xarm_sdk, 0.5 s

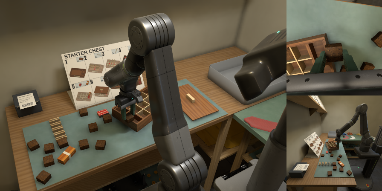R 496 -22 953, 0 0 -100, -21 98 0, 39. Base. Camera -312 363 1741, 69 -40 -60, -48 -88 2
arm.set_servo_cartesian([495.8, -22.3, 952.8, 179.8, -0.2, -167.8])
arm.set_gripper_position(301)
base.move(0.0, 0.0, 0.0)

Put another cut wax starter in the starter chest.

arm.set_servo_cartesian([526.8, -116.2, 942.5, 180.2, -0.2, -161.1])
arm.set_gripper_position(225)
